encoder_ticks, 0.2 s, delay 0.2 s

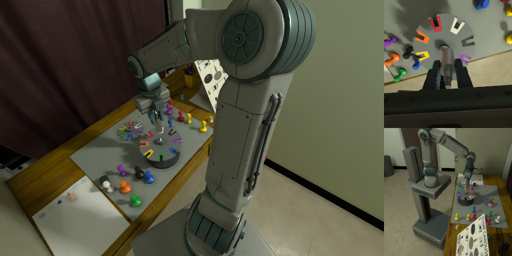R joints 64 17 70 118 -19 59 -172, 451 -19 220, -1 -1 -100, 15 -99 1, 24. Torso joints 558. Base. Camera -10 110 697, 56 -34 -75, -52 -85 0
2771,2238,2848,3385,1833,2716,86,24,558,0,0,2048

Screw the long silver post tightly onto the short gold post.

2916,2394,3093,3445,1652,2768,93,18,558,0,0,2048
